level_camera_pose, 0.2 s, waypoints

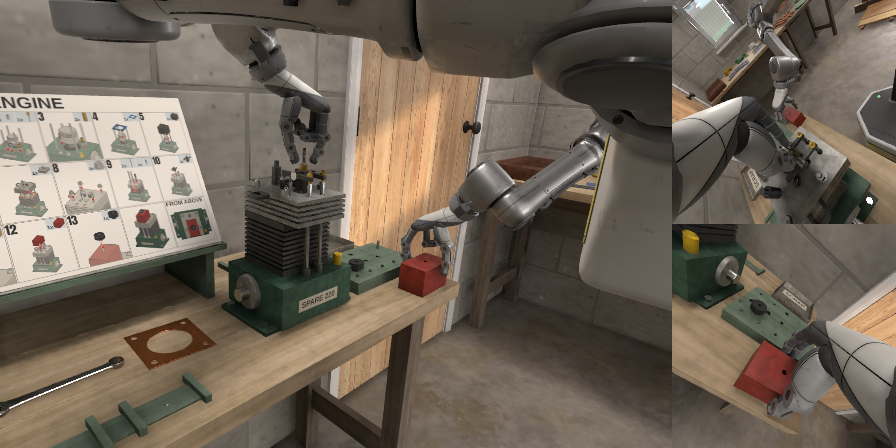R 224 367 925, 0 100 -1, -73 0 69, 75, tips 11 5 134, 26 96 136, 7 97 135, -11 45 64. L -49 117 784, 0 100 0, -91 0 -42, 9, tips 16 -33 134, 17 -68 135, 7 -47 80, -11 -44 72. Base. Camera 422, 2 29 96, 100 -6 0
R556592481500600499427500569075t500500500i500500500m500500500r500500500 L488529446500600500409500458009t500500500i500500500m500500500r500500500 B500500500

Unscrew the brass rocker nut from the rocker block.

R556584481500600499427500569073t501504500i499496500m500496500r500499508 L488532446500600500409500458009r500500499
